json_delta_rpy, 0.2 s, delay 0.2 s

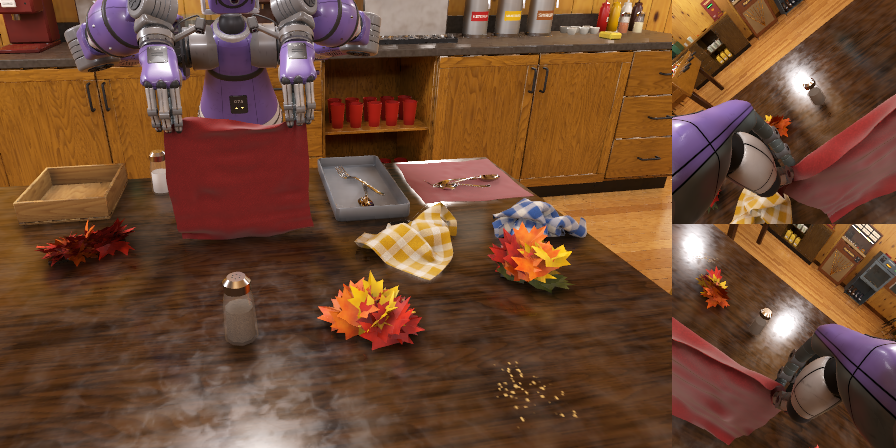R 694 -110 1002, 0 0 -100, 100 7 0, 0, tips 16 43 122, 22 57 125, 4 57 124, -12 54 122. L 693 107 1002, -1 0 -100, -100 4 1, 0, tips 15 -45 122, 21 -57 125, 4 -55 124, -13 -53 121. Base. Camera 1669 21 1258, -89 15 -44, 17 99 0

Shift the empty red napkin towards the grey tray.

{}
